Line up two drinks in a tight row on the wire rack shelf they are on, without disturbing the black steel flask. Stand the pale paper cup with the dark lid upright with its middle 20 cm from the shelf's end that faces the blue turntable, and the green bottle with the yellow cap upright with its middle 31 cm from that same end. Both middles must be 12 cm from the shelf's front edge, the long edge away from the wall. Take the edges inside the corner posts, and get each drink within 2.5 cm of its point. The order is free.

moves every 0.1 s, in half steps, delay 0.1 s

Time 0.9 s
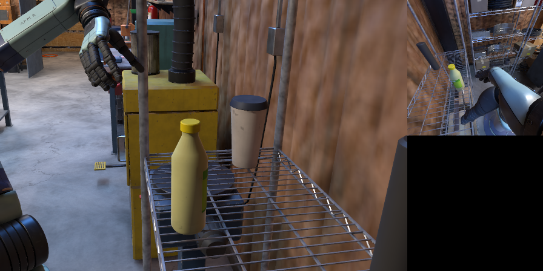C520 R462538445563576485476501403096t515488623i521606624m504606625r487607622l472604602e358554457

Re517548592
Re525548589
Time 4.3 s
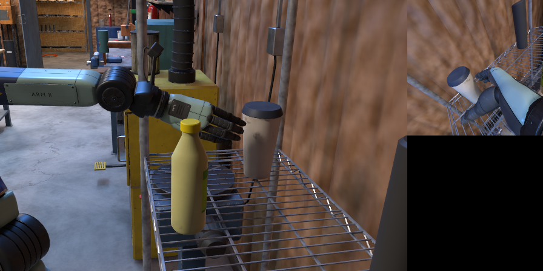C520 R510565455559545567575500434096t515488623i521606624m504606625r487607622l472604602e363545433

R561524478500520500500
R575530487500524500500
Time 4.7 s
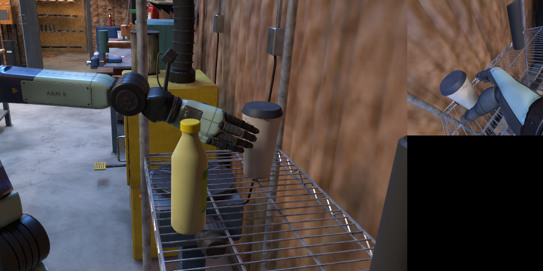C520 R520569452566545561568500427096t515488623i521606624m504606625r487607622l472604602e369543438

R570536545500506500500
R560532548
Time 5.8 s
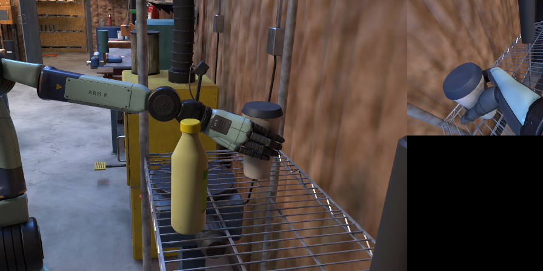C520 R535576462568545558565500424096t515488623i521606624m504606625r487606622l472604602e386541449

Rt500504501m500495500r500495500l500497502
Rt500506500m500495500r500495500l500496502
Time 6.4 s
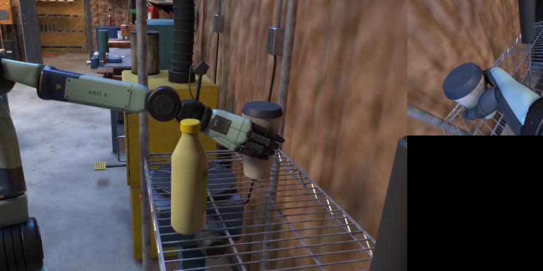C520 R535576462568545558565500424087t515499624i521606624m504595625r488596622l472597606e386542449

Rt500506500m500495500r500495500l501490503
Rt500506500m500501500r500495500l501485503
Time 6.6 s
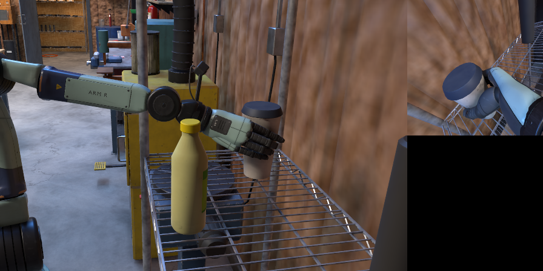C520 R535576462568545558565500424082t515502624i521606624m504593625r488592622l472596606e386541449

Rt500504500i500498501m500499500r500503500l500500501
Rt500511501i500494502m500497500l500508498
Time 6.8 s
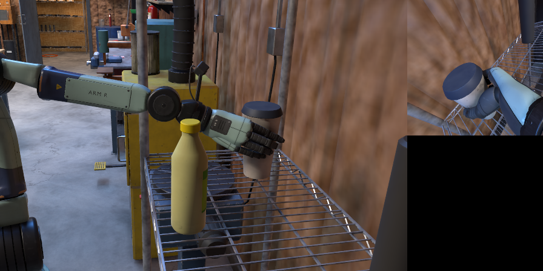C520 R535576462568545558565500424082t515503624i521606624m504594625r488591622l473586609e386541449

Rt500518500i500491503m500493500r500502500l500508498
Rt500520500r500499500
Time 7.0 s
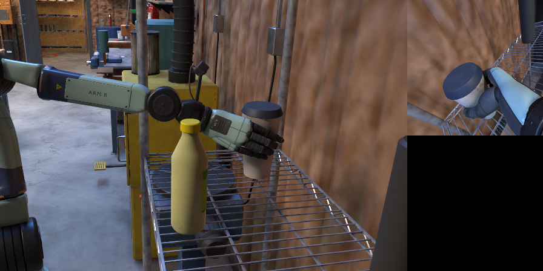C520 R535576462568545558565500424079t515504625i521603625m504594625r488594622l473593608e386542449

Rt500520499i500493502m500492500r500497500l499501499
hold
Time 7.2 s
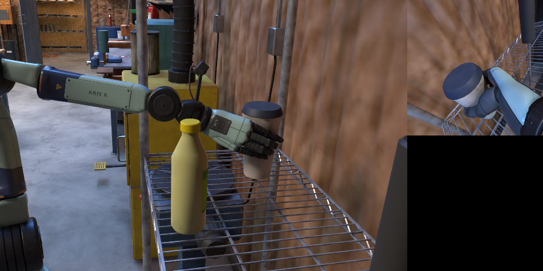C520 R535576462568545558565500424078t515505625i521602625m504593625r488593622l473595607e386541449

Rr500499500
Rr500501500l500501500
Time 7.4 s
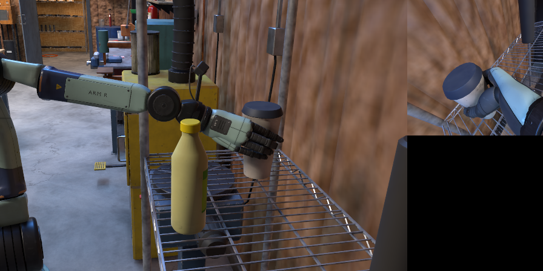C520 R535576462568545558565500424078t515505625i521602625m504593625r488592622l472594607e386541449

hold
hold
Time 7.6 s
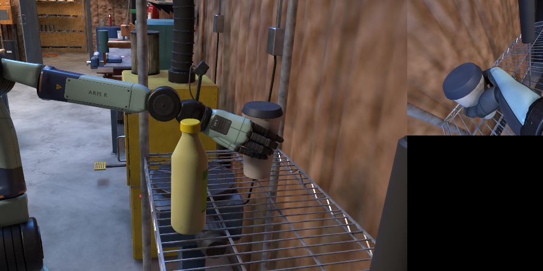C520 R535576462568545558565500424078t515505625i521602625m504593625r488593622l472595607e386541449

R497478497r500499500
R494456493
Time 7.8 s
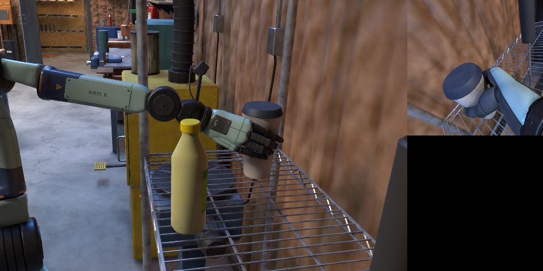C520 R535576462568545558565500424078t515505625i521602625m504593625r488593622l472595607e386541449

R488442488
R482444486
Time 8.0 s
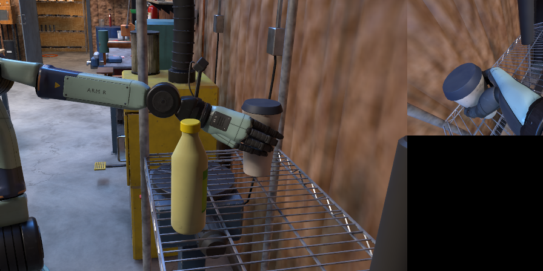C520 R534573461568545558565500424078t514505625i521602625m504593625r487593622l472595607e385541448

R484462487
hold
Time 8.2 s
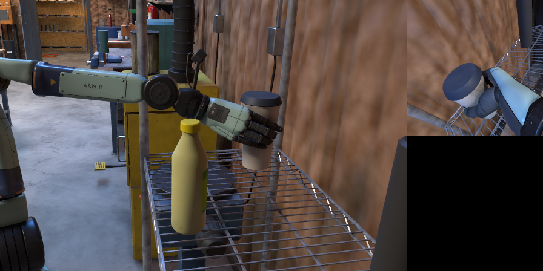C520 R533568460568545558565500424078t514505625i521602625m504593625r487593622l472595607e384541447

hold
Rt503520499
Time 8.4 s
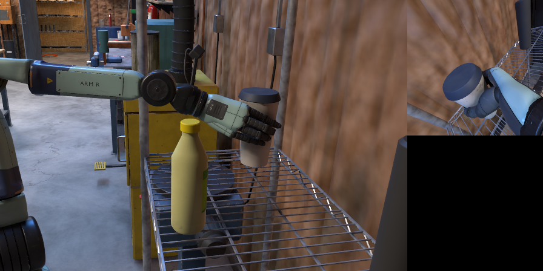C520 R532567459568545558565500424078t514505625i521602625m504593625r487593622l472595607e382541446

hold
hold
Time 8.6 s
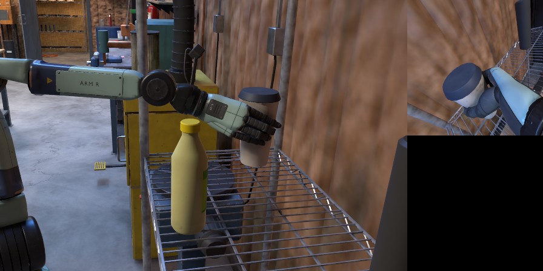C520 R532567459568545558565500424078t515505625i521602625m504593625r487593622l472595607e382541446

R478496486500508500500
R454492471500518500500
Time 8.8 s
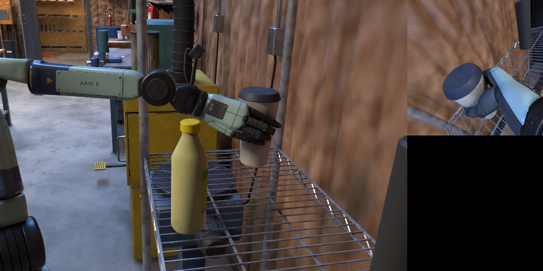C520 R532567459568545558565500424078t515505625i521602625m504593625r487593622l472595607e382541446

R426490453500530500500
R415490444500538500500
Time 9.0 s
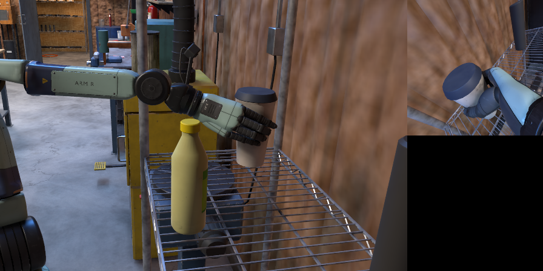C520 R528566457571545554561500421078t515505625i521602625m504593625r487593622l472595607e380543449

R410496440500544500500
R413502439500544500500i500495502
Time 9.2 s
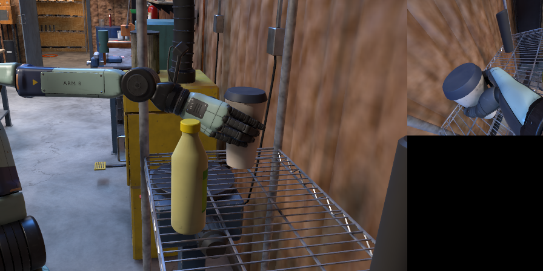C520 R523566453575545549555500416078t515505625i521602625m504593625r487593622l472595607e373547456

R424510444500540500500
R436518451500534500500
